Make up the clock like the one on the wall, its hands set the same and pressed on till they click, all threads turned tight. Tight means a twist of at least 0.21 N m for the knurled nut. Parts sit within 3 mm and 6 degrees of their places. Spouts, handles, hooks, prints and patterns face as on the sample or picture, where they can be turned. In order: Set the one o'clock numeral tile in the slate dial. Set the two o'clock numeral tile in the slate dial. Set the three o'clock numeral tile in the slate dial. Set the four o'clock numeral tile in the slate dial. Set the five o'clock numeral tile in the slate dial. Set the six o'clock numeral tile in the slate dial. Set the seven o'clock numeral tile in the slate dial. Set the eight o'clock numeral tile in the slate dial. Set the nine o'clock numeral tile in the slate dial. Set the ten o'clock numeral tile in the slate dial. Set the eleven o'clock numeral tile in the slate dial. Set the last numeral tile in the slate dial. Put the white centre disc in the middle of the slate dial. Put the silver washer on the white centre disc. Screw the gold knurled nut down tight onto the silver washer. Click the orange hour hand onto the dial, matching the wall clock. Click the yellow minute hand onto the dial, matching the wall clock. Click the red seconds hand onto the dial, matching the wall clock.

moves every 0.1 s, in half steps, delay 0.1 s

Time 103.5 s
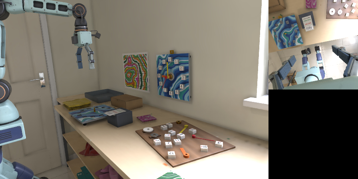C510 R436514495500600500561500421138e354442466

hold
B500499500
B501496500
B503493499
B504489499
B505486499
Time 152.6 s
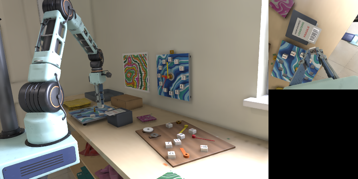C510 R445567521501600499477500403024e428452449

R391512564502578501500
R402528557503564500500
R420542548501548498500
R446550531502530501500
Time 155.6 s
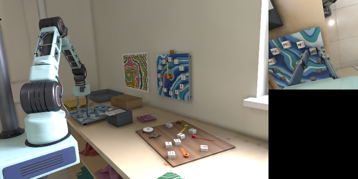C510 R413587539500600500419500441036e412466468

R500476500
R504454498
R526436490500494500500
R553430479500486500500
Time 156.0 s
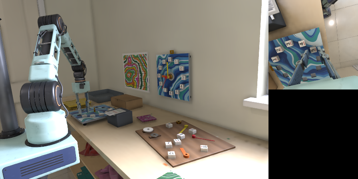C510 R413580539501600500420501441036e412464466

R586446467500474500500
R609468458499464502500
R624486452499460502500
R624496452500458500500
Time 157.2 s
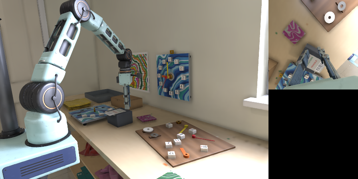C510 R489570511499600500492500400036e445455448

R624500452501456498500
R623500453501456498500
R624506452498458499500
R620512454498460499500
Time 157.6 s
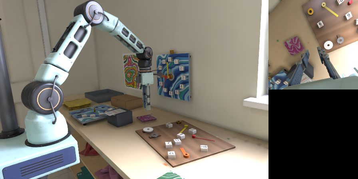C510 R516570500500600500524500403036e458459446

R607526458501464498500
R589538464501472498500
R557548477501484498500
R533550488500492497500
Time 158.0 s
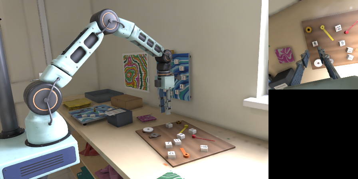C510 R538576492499600500546500411036e473468444

R514540496
R506524499
R500512500500500500500
hold
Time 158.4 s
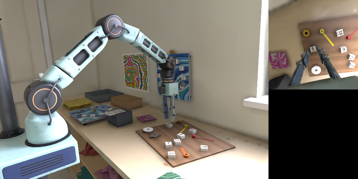C510 R541584491500600500548500413036e478473445

hold
hold
R498510499
R498520499
R500526500
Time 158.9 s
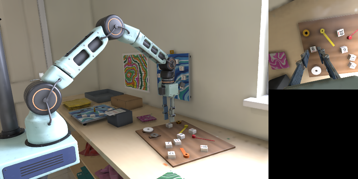C510 R540585491500600500549500413036e478473445

R500526500
R500522500
R500514500
R500506500
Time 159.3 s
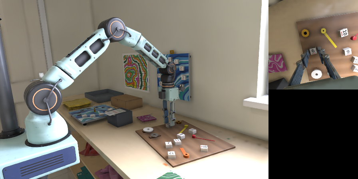C510 R540590491500600500549500413036e480476446

R497502500500500500463
hold
R500500500
hold
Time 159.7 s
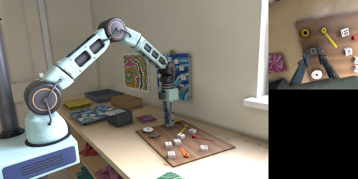C510 R540591491500600500549500413025e480476446

hold
hold
R500498500
R500480500
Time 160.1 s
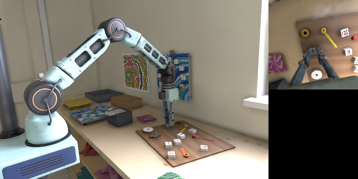C510 R540591491500600500549500413024e480476446

R499456502
R491432505
R476418511
R445420523500498500500
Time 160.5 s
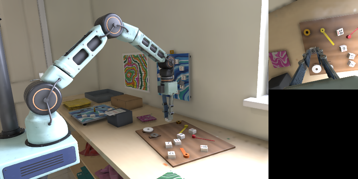C510 R539580492500600500548500413024e477472445

R414436536
R394458548499498502500
R386480549499496502500
R383496549
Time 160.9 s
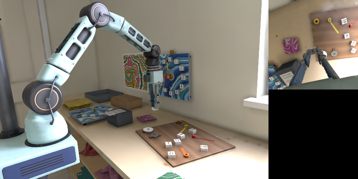C510 R520568500501600500550500413024e464462444

R381498550500498500500
R383500552499496502500
R384500550
R384500550502498501500
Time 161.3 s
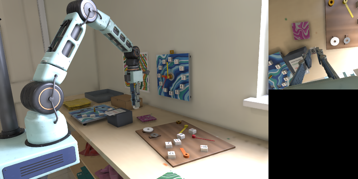C510 R494568510501600499552499415024e452456446

R383500549502498501500
R383500549500496500500
R383500552500496500500
R383500552500496503500
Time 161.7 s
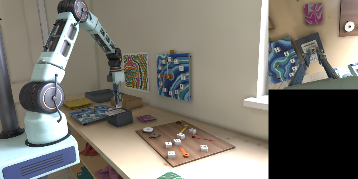C510 R468567521501600500554499416024e443454449

R384500550
R384500547502498501500
R380500549500496500500
R384500550
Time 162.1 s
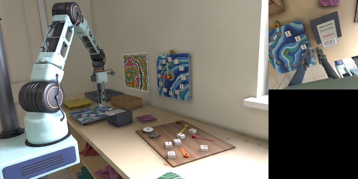C510 R442567531500600500556500417024e435456454

R384502550502498501500
R386508549502498501500
R390516547502496501500
R405532541
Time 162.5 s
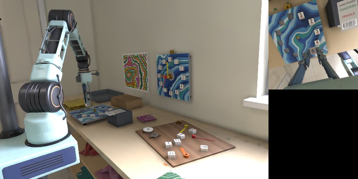C510 R417568542500600500557499418024e426460462

R424542533
R452548520
R474550510
R492538504
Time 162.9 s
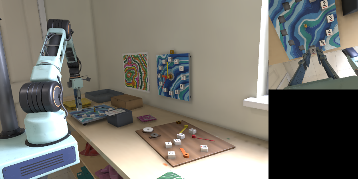C510 R402578548500600500558500419024e419468471

R499522502
R500510500
hold
hold
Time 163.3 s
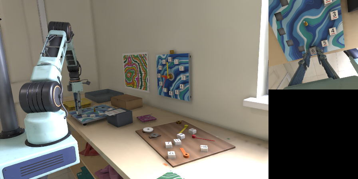C510 R402582548500600500558500419024e418470473

hold
R501508498500498500500
R501514498
R501514498
R502510501
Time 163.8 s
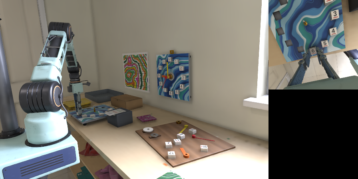C510 R402584548500600500559500419024e418471473

R502508501
R500508500
R500516500
R500528500
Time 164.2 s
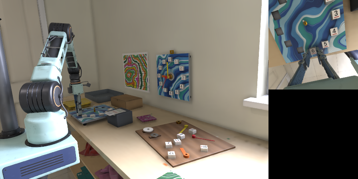C510 R402586548500600501559500419024e418471474

R500530500
R500532500
R501534498
hold
hold
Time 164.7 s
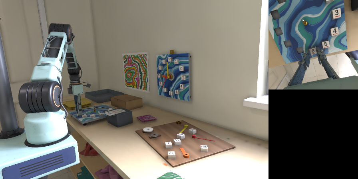C510 R402587548500600501559501419024e418472475

R500518500
R500504500498500499512
R500500500
hold
hold
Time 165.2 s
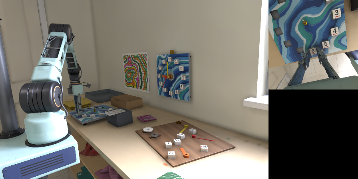C510 R402587548500600500559500419031e418472474

R500496500
R501480498
R504458495
R517438485502502501500
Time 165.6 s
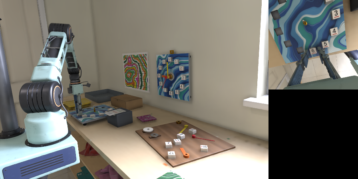C510 R402585548500600500559500419036e418471474

R537434468500504500500
R563446445500508500500
R582466428499510502500
R595482418499514502500
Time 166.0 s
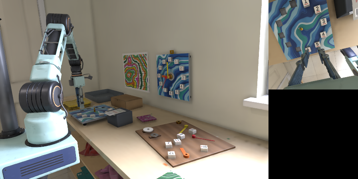C510 R410572541500600501556500417036e422462464

R597492416498514499500
R595498415498514499500
R595500415498516499500
R595500415497516500500
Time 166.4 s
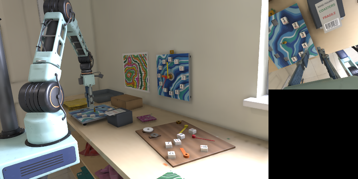C510 R431570523500600501547501412036e428452449

R595500415497514500500
R595500418498514499500
R597500416498516499500
R595500415498516499500
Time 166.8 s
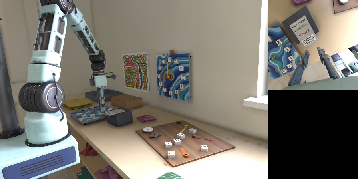C510 R449570507499600501538501408036e432447437

R596500413498514499500
R595500415498514499500
R594500417498516499500
R597500416498516499500
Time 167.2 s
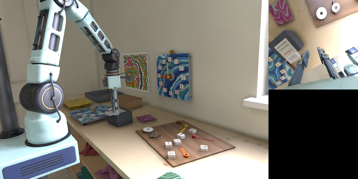C510 R473570486500600501526501404036e435445429

R594500417498514499500
R597500416498514499500
R597500416498514499500
R595502415498516499500
